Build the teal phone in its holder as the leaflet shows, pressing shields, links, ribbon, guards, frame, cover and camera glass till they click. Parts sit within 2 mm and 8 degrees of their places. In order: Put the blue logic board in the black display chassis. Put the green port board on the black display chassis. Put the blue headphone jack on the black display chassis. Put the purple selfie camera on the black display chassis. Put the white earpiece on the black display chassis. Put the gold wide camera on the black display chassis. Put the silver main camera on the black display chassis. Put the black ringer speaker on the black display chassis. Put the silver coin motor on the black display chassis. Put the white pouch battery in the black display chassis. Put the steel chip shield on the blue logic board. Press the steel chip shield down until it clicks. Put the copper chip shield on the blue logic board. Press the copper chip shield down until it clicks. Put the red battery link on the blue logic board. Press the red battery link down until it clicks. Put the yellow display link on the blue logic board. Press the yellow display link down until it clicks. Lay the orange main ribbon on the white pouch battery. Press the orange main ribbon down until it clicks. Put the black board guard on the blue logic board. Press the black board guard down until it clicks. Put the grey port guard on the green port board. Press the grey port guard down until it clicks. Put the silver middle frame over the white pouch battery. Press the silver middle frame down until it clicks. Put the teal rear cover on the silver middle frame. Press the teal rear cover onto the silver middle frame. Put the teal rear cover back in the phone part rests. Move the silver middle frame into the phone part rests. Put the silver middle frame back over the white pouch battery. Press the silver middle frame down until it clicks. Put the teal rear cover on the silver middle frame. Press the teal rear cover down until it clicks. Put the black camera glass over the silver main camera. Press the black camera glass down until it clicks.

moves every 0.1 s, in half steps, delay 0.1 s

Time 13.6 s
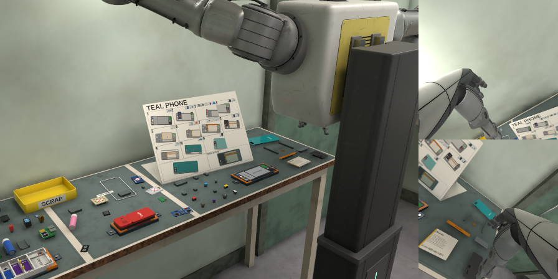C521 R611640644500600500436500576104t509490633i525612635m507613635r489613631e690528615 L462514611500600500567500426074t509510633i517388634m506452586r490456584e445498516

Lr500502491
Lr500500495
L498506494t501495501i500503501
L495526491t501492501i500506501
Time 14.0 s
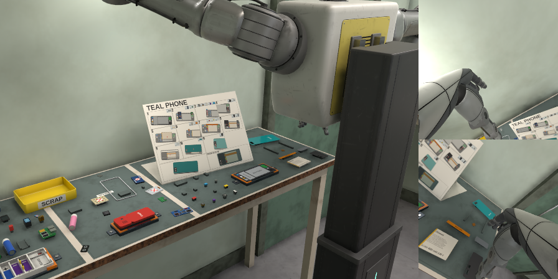C521 R611640644500600500436500576104t509490633i525612635m507613635r489613631e690528615 L461514611500600500567500426072t509509633i516390635m506453580r489456573e445498516

L492554488t502490500i500509500r500500499
L487582483t502490500i500510500
L482602482501500498500t502490499i500509499
L482610481t502490496i500510496
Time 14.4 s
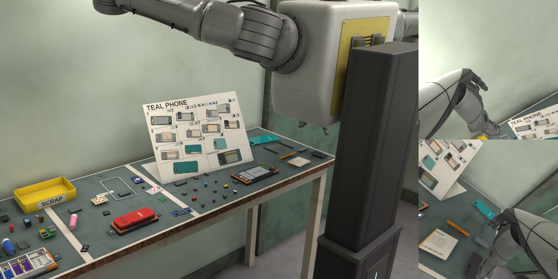C521 R611639644500600500436500576104t509490633i525612635m507613635r489613631e690528615 L459529609500600500567500426052t511496634i516402636m506453580r489456572e440508512

L482610481t503490493i500510493e478566469
L483610480502500499500t503490490i500510490e482560470
L483608480501500498500t502490492i500510492
L483608480t502490495i500509495
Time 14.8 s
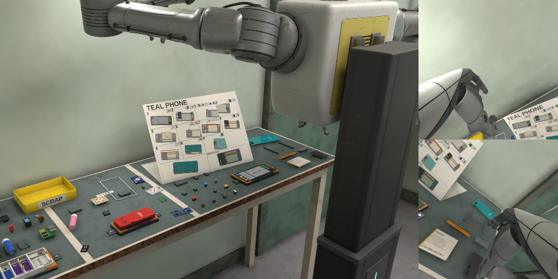C521 R611639644500600500436500576104t509490633i525612635m507613635r489613631e690528615 L455552606501600501567500426032t514482624i517417625m506453580r489456572e436521505

L483610480t500493501i501507500m500500499r500500499
L483610480502500499500t499506503i500502499m500501500r500501500
L487608477t499505500i500501500r500501500
L493606469501500498500t500502497i500500499r500500501e498562465
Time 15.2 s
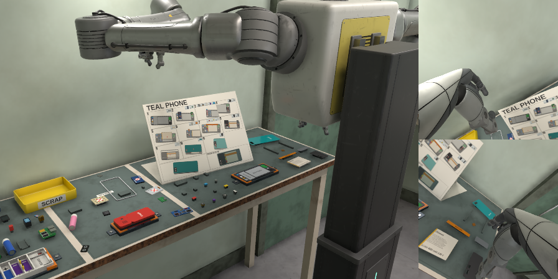C521 R611640644500600500436500576104t509490633i525612635m507613635r489613631e690528615 L452575602502600501567499426029t514482625i517422624m506453580r489457571e435535499

L506598456501502498500t501496497r500499500e498554459
L526582440t501495499m500499500e497548451
L544560426502504499500t501495500e498540446
L558536415502504499500t501485497i503516495m500500498r500500498e497528442
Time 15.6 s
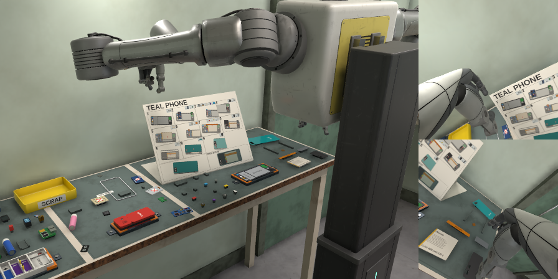C521 R611639644500600500436500576104t509490633i525612635m507613635r489613631e690528615 L456593592503600502566500424024t515478622i517423624m506453580r489456571e434545489

L562528410501506498500t500500499i499500500m501500500r500501500e499522442
L558536409499506498500t500501500i499497500m500500501e500524437
L548550412499506498500i498491502m500500501r500500501
L537564416499504498500
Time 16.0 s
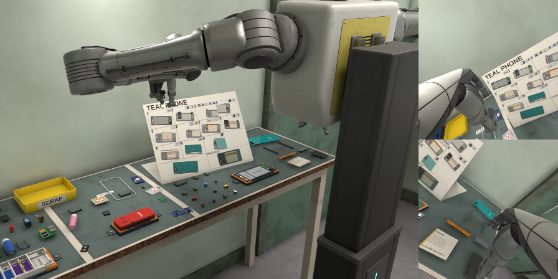C521 R611639644500600500436500576104t509490633i525612635m507613635r489613631e690528615 L468600574504600503562500422021t516475622i517423623m507453581r489457571e434551476

L525576419499504498500
L520582423499506498500
L517586426501506498500e521534425
L516588428501506498500e523532426
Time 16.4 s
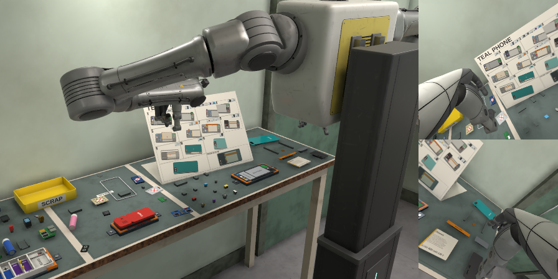C521 R611639644500600500436500576104t509490633i525612635m507613635r489613631e690528615 L472617558505600503560500420021t515475622i517423623m507453580r489456571e438560460

L514588429
L514588429501504498500
L514588429501506498500
L513588427e532520434
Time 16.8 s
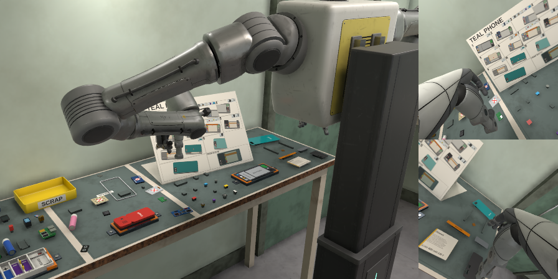C521 R611639644500600500436500576104t509490633i525612635m507613635r489613631e690528615 L475635544506600504557500418021t515475622i517423623m507453580r489456571e444567445

L514586429502504499500
L514588429502504499500
L514582435501506498500
L510562451
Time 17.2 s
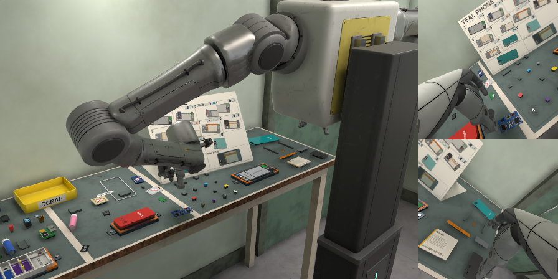C521 R611639644500600500436500576104t509490633i525612635m507613635r489613631e690528615 L478653530507600504554500416021t515475622i517423623m507453580r489456571e451571432

L505540469
L501522483e506504494
L501512491e502502499
L501508496e501502502
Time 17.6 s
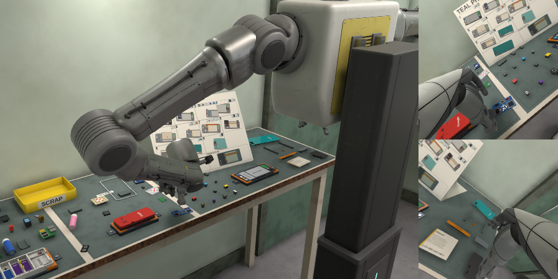C521 R611639644500600500436500576104t509490633i525612635m507613635r489613631e690528615 L478659526508600504553500415021t515475622i517423623m507453580r489456571e453572430

hold
hold
hold
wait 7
L507512502501502502500
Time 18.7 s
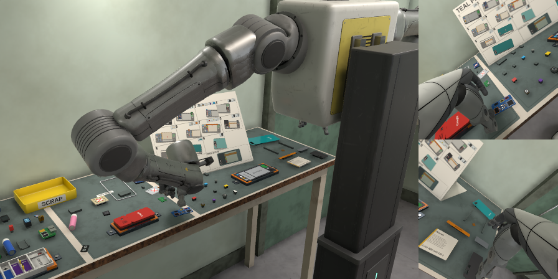C521 R611639644500600500436500576104t509490633i525612635m507613635r489613631e690528615 L479660525508600504553500415021t515475622i517423623m507453580r489456571e453572430

L515528508
L520546511500502500500
L518556511502502499500
L511548507
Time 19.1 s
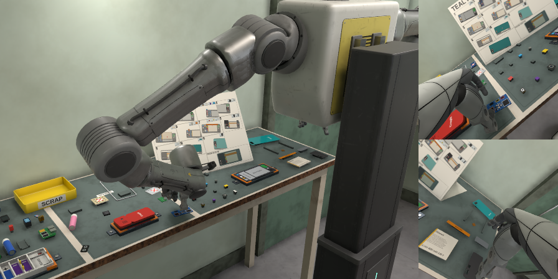C521 R611639644500600500436500576104t509490633i525612635m507613635r489613631e690528615 L482668528507600505552500415021t515475622i517423623m507453580r489456571e457580432

L504532501e507518510
L501514498e500506506
L501512496t500500501
hold
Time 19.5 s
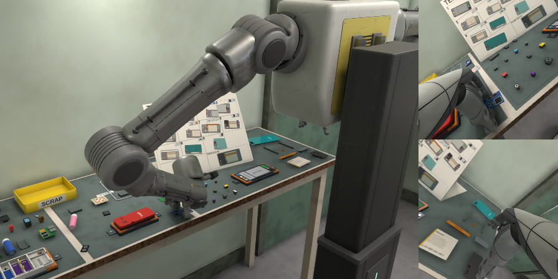C521 R611639644500600500436500576104t509490633i525612635m507613635r489613631e690528615 L482672529507600506552501415021t516475621i517423622m507453580r489456571e458582433

Lt500499501
Lt500494500i500505500m500500498r500500498
Lt501489499i502510498m500500496r500500497
Lt501488498i502511497r500500497
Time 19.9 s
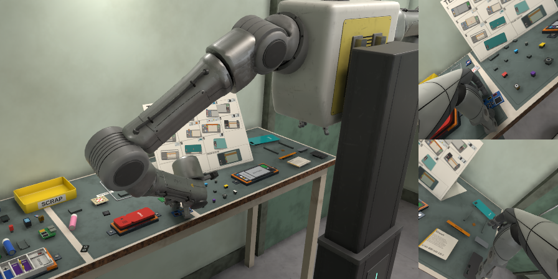C521 R611640644500600500436500576104t509490633i525612635m507613635r489613631e690529615 L482672529507600506552501415016t516472621i518426621m507453578r489456570e458582433

L500502494t500494500i501506500m500500497r500500497
L501494496t500497501i500501501m500500497r500500497
L499494496t499501502i499498502m500500497r500500497
Li499499501m500500497r500499497
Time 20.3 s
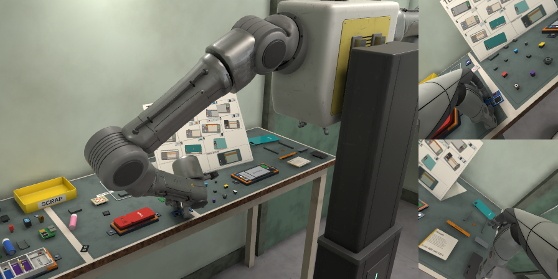C521 R611640644500600500436500576104t509490633i525612635m507613635r489613631e690528615 L482672528507600505552501415012t517469621i518429622m507453574r489456566e458582433

L499494496t500499500i500501500
L501492498i500502500m500499500r500499500
L499486498m500500501r500500501
L499482498t500499500i500501500r500500502
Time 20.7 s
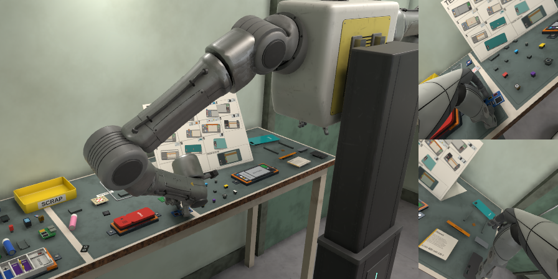C521 R611639644500600500436500576104t509490633i525612635m507613635r489613631e690528615 L482670528507600505552501415011t517468622i518430623m507453573r489455565e457581432

L500472500t500498501i500501501m500500507r500501507
L505466503498502501500t500496501i500503501r500501506
L515464514498510501500i500504501
L528470529500520500500t501495500i501505500m500500502
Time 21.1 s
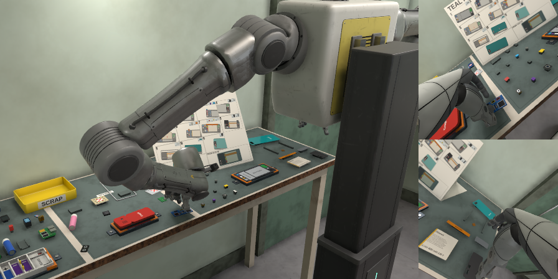C521 R611639644500600500436500576104t509490633i525612635m507613635r489613631e690528615 L483664529507600504550500413006t517465623i518432624m507453580r489456571e455579433

L538482541502528499500t501495500i501505500e480502544
L528492529500520500500t501494500i501505500e486502536
L512498511500508500500t501495500i500505500e495502516
Lt501495500i500505500e499500502
